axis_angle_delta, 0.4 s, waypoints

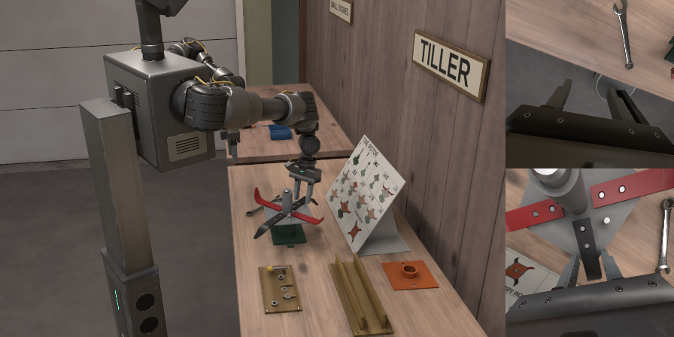R 534 -68 933, -20 -6 -98, -27 96 0, 40. L 440 260 1021, 0 0 -100, -35 -93 0, 64. Base. Camera -485 -1333 1808, 49 77 -42, 83 -55 -4

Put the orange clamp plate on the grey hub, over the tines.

right position: -0.2 -4.6 4.2; rotation: 0.19 -0.14 0.97 9.6; gripper: 6.8
left position: 0.0 0.0 0.1; rotation: -0.75 -0.66 0.02 0.5
base: 0.0 0.0 -0.1
